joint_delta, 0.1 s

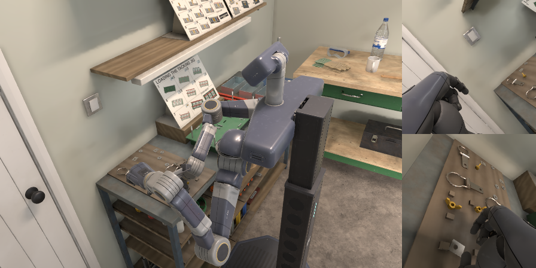R joints -33 86 -105 69 60 -95 125, 373 192 40, 0 0 -100, 95 -33 0, 19, tips 16 23 106, 17 70 107, 6 44 74, -10 40 66, -22 39 59. L joints 98 55 -23 112 97 -98 -18, 329 430 311, 46 -13 -88, -85 23 -48, 51, tips 15 -2 124, 14 -92 125, 6 -44 74, -10 -40 66, -21 -39 59. Torso joints 577. Base. Camera -314 937 1038, 49 -66 -57, -83 -55 -7

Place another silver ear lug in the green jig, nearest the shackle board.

R496491497495494505504500t500500500i500499500m500500499r500500500l500500500 Lt500500500i500500500m500500500r500500499l500499500 B500500500
